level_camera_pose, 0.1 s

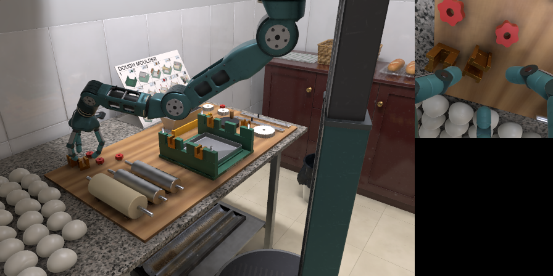R -437 565 1036, -18 98 -12, 61 1 -80, 58, tips 0 -38 153, 32 19 153, -32 19 152. Base. Camera 644, -1 44 90, 100 1 0
R391641509482598488561501420058t500500500i500500500m500500500 B500500500

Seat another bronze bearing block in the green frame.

R391641509483598488561501420052t500493500i493496502m507496502
